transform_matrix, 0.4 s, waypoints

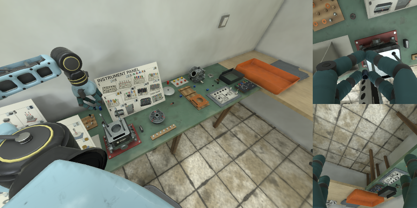R 419 -340 1137, 34 0 -94, 0 100 0, 112, tips 19 -66 131, 19 66 131, -19 66 131, -19 -66 131. L 271 475 1053, 1 1 -100, 71 -70 0, 0, tips 19 7 131, 19 -7 130, -19 -11 132, -19 12 132. Base. Head 31 49. Camera 118 41 1461, 56 34 -75, 52 -85 0
right matrix: -0.941 0.001 0.338 0.419 0.002 1.000 0.002 -0.340 -0.338 0.002 -0.941 1.137; gripper: 0.112; thumb: 0.019 -0.066 0.131; index: 0.019 0.066 0.131; middle: -0.019 0.066 0.131; ring: -0.019 -0.066 0.131
left matrix: 0.704 0.710 0.011 0.271 0.710 -0.704 0.014 0.475 0.018 -0.002 -1.000 1.053; gripper: 0.000; thumb: 0.019 0.007 0.131; index: 0.019 -0.007 0.130; middle: -0.019 -0.011 0.132; ring: -0.019 0.012 0.132
base: 0.000 0.000 0.000
head: 0.548 0.850

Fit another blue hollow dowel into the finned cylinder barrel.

right matrix: -0.941 0.001 0.339 0.419 0.002 1.000 0.002 -0.340 -0.339 0.002 -0.941 1.137
left matrix: 0.629 0.777 0.002 0.265 0.777 -0.629 0.002 0.436 0.003 0.000 -1.000 1.066; thumb: 0.019 0.006 0.130; index: 0.019 -0.003 0.129; middle: -0.019 -0.004 0.130; ring: -0.019 0.006 0.129
